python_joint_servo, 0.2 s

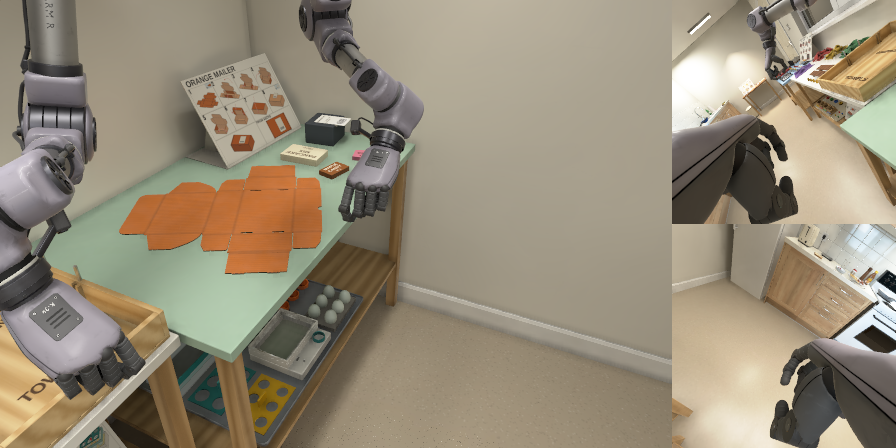R joints -2 12 107 33 -87 -36, 402 -267 972, -19 -5 -98, 70 69 -18, 10, tips 16 29 108, 22 63 109, 5 44 74, -11 40 66, -27 37 60. L joints -50 1 132 42 -54 -64, 172 162 954, 11 -13 -99, -66 73 -17, 10, tips 16 -29 109, 22 -64 109, 5 -44 75, -11 -40 66, -27 -38 59. Torso joints 747. Base. Camera 873 -141 1430, -79 29 -53, 35 94 -1
right.servo_j([-0.030, 0.206, 1.862, 0.575, -1.515, -0.634])
right.gripper.move(0.010)
right.move_thumb(0.016, 0.029, 0.108)
right.move_index(0.022, 0.063, 0.109)
right.move_middle(0.005, 0.044, 0.074)
right.move_ring(-0.011, 0.040, 0.066)
right.move_little(-0.027, 0.037, 0.060)
left.servo_j([-0.874, 0.019, 2.296, 0.738, -0.937, -1.118])
left.gripper.move(0.010)
left.move_thumb(0.016, -0.029, 0.109)
left.move_index(0.022, -0.064, 0.109)
left.move_middle(0.005, -0.044, 0.075)
left.move_ring(-0.011, -0.040, 0.066)
left.move_little(-0.027, -0.038, 0.059)
torso.move(0.747)
base.move(0.000, 0.000, 0.000)

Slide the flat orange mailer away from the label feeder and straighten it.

right.servo_j([-0.029, 0.205, 1.862, 0.574, -1.515, -0.635])
right.move_middle(0.005, 0.044, 0.075)
right.move_little(-0.027, 0.038, 0.060)
left.servo_j([-0.874, 0.021, 2.296, 0.738, -0.936, -1.117])
left.move_thumb(0.016, -0.030, 0.108)
left.move_ring(-0.011, -0.040, 0.067)
left.move_little(-0.027, -0.038, 0.060)
base.move(-0.002, 0.000, -0.020)
